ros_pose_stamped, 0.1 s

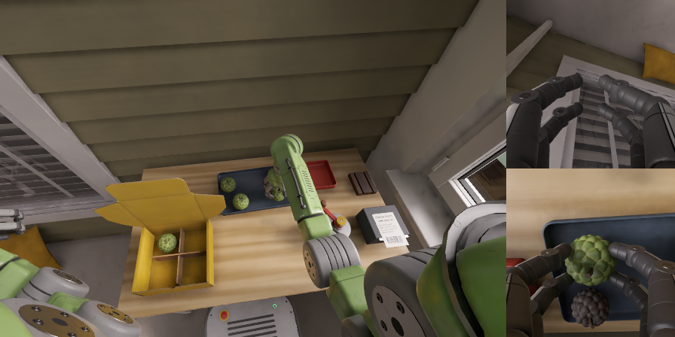R 491 -167 58, 0 0 -100, 3 100 0, 38, tips 19 -27 146, 18 27 146, -18 28 146, -18 -27 146. L 412 620 207, 27 9 -96, -30 96 0, 16, tips 18 15 146, 18 -16 146, -18 -16 147, -18 16 147. Base. Camera 104 -9 802, 56 -9 -82, -15 -99 0
right_pose: {position: {x: 0.4910, y: -0.1672, z: 0.0579}, orientation: {x: 0.014, y: 1.000, z: 0.001, w: 0.000}}
right_gripper: {position: 0.0383}
right_thumb: {thumb_x: 0.0189, thumb_y: -0.0270, thumb_z: 0.1463}
right_index: {index_x: 0.0184, index_y: 0.0272, index_z: 0.1462}
right_middle: {middle_x: -0.0184, middle_y: 0.0283, middle_z: 0.1462}
right_ring: {ring_x: -0.0184, ring_y: -0.0274, ring_z: 0.1460}
left_pose: {position: {x: 0.4119, y: 0.6204, z: 0.2074}, orientation: {x: -0.148, y: 0.978, z: 0.023, w: 0.142}}
left_gripper: {position: 0.0157}
left_thumb: {thumb_x: 0.0184, thumb_y: 0.0154, thumb_z: 0.1464}
left_index: {index_x: 0.0184, index_y: -0.0163, index_z: 0.1462}
left_middle: {middle_x: -0.0184, middle_y: -0.0160, middle_z: 0.1469}
left_ring: {ring_x: -0.0184, ring_y: 0.0158, ring_z: 0.1466}
base: {forward: 0.0000, left: 0.0000, turn_left: 0.000}

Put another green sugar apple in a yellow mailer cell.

right_pose: {position: {x: 0.4898, y: -0.1613, z: 0.0920}, orientation: {x: 0.012, y: 1.000, z: 0.001, w: 0.000}}
right_gripper: {position: 0.0234}
right_thumb: {thumb_x: 0.0186, thumb_y: -0.0191, thumb_z: 0.1446}
right_index: {index_x: 0.0184, index_y: 0.0171, index_z: 0.1438}
right_middle: {middle_x: -0.0184, middle_y: 0.0170, middle_z: 0.1437}
right_ring: {ring_x: -0.0184, ring_y: -0.0170, ring_z: 0.1436}
left_pose: {position: {x: 0.4116, y: 0.6205, z: 0.2074}, orientation: {x: -0.148, y: 0.978, z: 0.022, w: 0.143}}
left_gripper: {position: 0.0159}
left_thumb: {thumb_x: 0.0184, thumb_y: 0.0155, thumb_z: 0.1464}
left_index: {index_x: 0.0184, index_y: -0.0164, index_z: 0.1462}
left_middle: {middle_x: -0.0184, middle_y: -0.0161, middle_z: 0.1469}
left_ring: {ring_x: -0.0184, ring_y: 0.0159, ring_z: 0.1465}
base: {forward: -0.0001, left: -0.0001, turn_left: 0.000}
